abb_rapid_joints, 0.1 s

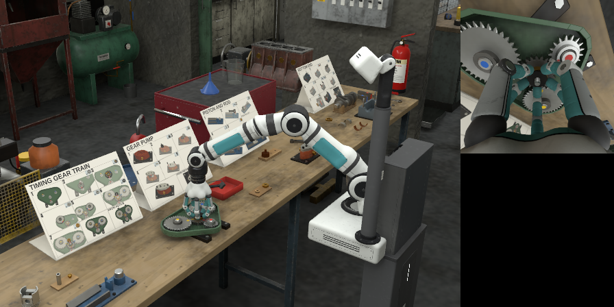R joints -29 42 78 0 59 -57, 613 314 64, 0 0 -100, 6 100 0, 32, tips 0 -23 146, 23 -8 146, 14 19 146, -14 19 146, -22 -7 146. Torso joints 627. Base. Camera -727 1859 1247, 55 -73 -41, -79 -61 0
MoveAbsJ [-29.4,42.1,78.5,0.2,59.4,-57.5], vmax, fine, tool0;
g_MoveTo 31.5;
Set_thumb [0.0,-23.4,145.6];
Set_index [22.7,-7.6,146.1];
Set_middle [14.4,19.4,145.7];
Set_ring [-13.9,19.2,145.7];
Set_little [-22.0,-7.4,145.8];
Set_torso [626.7];
Set_base [0.0,0.0,0.0];

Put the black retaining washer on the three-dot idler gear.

g_MoveTo 32.6;
Set_thumb [0.0,-24.1,145.7];
Set_index [23.0,-7.6,146.5];
Set_middle [14.2,20.2,145.6];
Set_ring [-14.5,20.2,145.7];
Set_little [-22.8,-7.3,145.7];
